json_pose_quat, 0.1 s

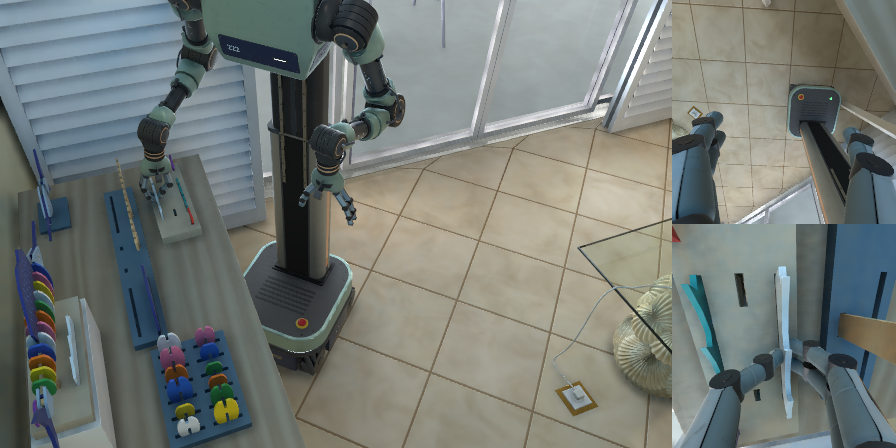R 273 -321 59, 13 -9 -99, 72 -68 15, 1, tips 0 -8 144, 12 10 147, -12 10 147. L 260 260 219, 0 0 -100, 0 -100 0, 126, tips 0 75 145, 12 -74 147, -12 -74 147. Base. Camera 1342 720 1375, -65 -26 -72, -40 92 3
{"right": {"position": [0.273, -0.321, 0.059], "rotation": [0.064, 0.916, 0.395, 0.041], "gripper": 0.001, "thumb": [0.000, -0.008, 0.144], "index": [0.012, 0.010, 0.147], "middle": [-0.012, 0.010, 0.147]}, "left": {"position": [0.260, 0.260, 0.219], "rotation": [0.000, 1.000, 0.000, -0.001], "gripper": 0.126, "thumb": [0.000, 0.075, 0.145], "index": [0.012, -0.074, 0.147], "middle": [-0.012, -0.074, 0.147]}, "base": [0.000, 0.000, 0.000]}

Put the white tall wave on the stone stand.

{"right": {"gripper": 0.018, "thumb": [0.000, -0.017, 0.144], "index": [0.012, 0.021, 0.147], "middle": [-0.012, 0.021, 0.147]}}
